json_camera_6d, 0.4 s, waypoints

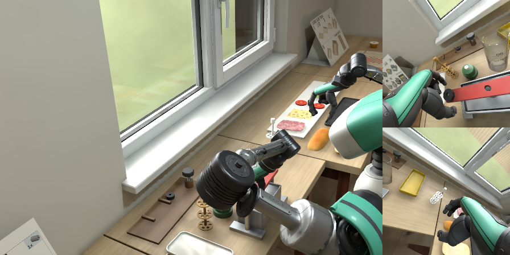R 462 -48 1486, 7 89 44, -69 -28 67, 44, tips 15 18 124, 23 76 125, 6 77 125, -10 40 66, -22 39 60. L 165 207 1248, 6 89 44, 97 5 -22, 39, tips 15 -10 125, 15 -84 125, 6 -43 74, -10 -40 66, -21 -39 60. Base. Camera 897, -6 -89 -46
{"right": {"position": [0.462, -0.048, 1.486], "rotation": [-0.719, 0.350, -0.600, -0.692, -0.279, 0.666], "gripper": 0.044, "thumb": [0.015, 0.018, 0.124], "index": [0.023, 0.076, 0.125], "middle": [0.006, 0.077, 0.125], "ring": [-0.010, 0.040, 0.066], "little": [-0.022, 0.039, 0.060]}, "left": {"position": [0.165, 0.207, 1.248], "rotation": [0.216, -0.446, 0.868, 0.975, 0.046, -0.219], "gripper": 0.039, "thumb": [0.015, -0.010, 0.125], "index": [0.015, -0.084, 0.125], "middle": [0.006, -0.043, 0.074], "ring": [-0.010, -0.040, 0.066], "little": [-0.021, -0.039, 0.060]}, "base": [0.000, 0.000, 0.000]}

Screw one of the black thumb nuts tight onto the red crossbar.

{"right": {"position": [0.462, -0.048, 1.486], "rotation": [-0.719, 0.350, -0.600, -0.692, -0.279, 0.666], "gripper": 0.043, "thumb": [0.015, 0.018, 0.124], "index": [0.024, 0.075, 0.125], "middle": [0.006, 0.076, 0.125], "ring": [-0.010, 0.040, 0.066], "little": [-0.021, 0.039, 0.059]}, "left": {"position": [0.165, 0.206, 1.248], "rotation": [0.216, -0.447, 0.868, 0.975, 0.046, -0.218], "gripper": 0.023, "thumb": [0.015, -0.020, 0.125], "index": [0.015, -0.072, 0.126], "middle": [0.006, -0.044, 0.073], "ring": [-0.010, -0.040, 0.066], "little": [-0.021, -0.039, 0.060]}, "base": [0.000, 0.000, 0.000]}
